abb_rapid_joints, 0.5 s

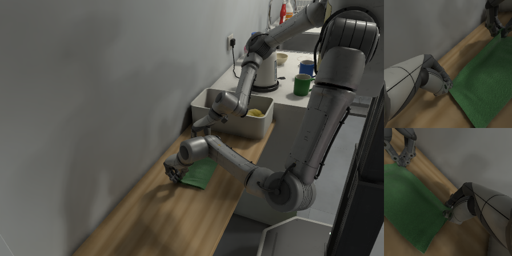R joints 52 28 -100 92 7 -51 100, 556 18 30, -3 8 -100, 95 31 0, 0, tips 18 48 132, 24 61 136, 5 57 134, -11 54 132. L joints 7 30 -31 100 21 -52 21, 563 236 27, -2 -8 -100, -96 29 0, 0, tips 19 -50 131, 19 -60 135, 5 -59 135, -11 -54 131. Torso joints 918. Camera 139 1014 818, 35 -77 -54, -92 -38 -6
T_ROB_R: MoveAbsJ [52.4,27.9,-100.3,91.9,6.7,-51.0,99.7], vmax, fine, tool0;
T_ROB_R: g_MoveTo 0.0;
T_ROB_R: Set_thumb [18.4,48.4,132.2];
T_ROB_R: Set_index [23.8,61.1,135.6];
T_ROB_R: Set_middle [5.4,56.8,133.6];
T_ROB_R: Set_ring [-11.2,54.2,131.6];
T_ROB_L: MoveAbsJ [7.1,30.3,-31.2,99.6,21.3,-52.3,21.3], vmax, fine, tool0;
T_ROB_L: g_MoveTo 0.0;
T_ROB_L: Set_thumb [18.8,-50.4,131.2];
T_ROB_L: Set_index [19.3,-59.6,135.2];
T_ROB_L: Set_middle [4.7,-58.9,135.1];
T_ROB_L: Set_ring [-11.2,-54.3,131.5];
Set_torso [918.5];

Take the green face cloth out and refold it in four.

T_ROB_R: MoveAbsJ [52.1,28.0,-100.3,92.3,6.3,-51.3,99.8], vmax, fine, tool0;
T_ROB_R: g_MoveTo 16.1;
T_ROB_R: Set_thumb [15.4,32.3,133.6];
T_ROB_R: Set_index [25.0,69.4,135.1];
T_ROB_R: Set_middle [6.4,70.1,135.0];
T_ROB_R: Set_ring [-11.2,67.5,131.1];
T_ROB_L: MoveAbsJ [7.1,30.2,-31.2,99.3,21.1,-52.1,21.3], vmax, fine, tool0;
T_ROB_L: g_MoveTo 15.5;
T_ROB_L: Set_thumb [15.3,-32.4,134.1];
T_ROB_L: Set_index [23.4,-69.3,135.3];
T_ROB_L: Set_middle [6.5,-70.1,135.0];
T_ROB_L: Set_ring [-11.2,-68.3,131.9];
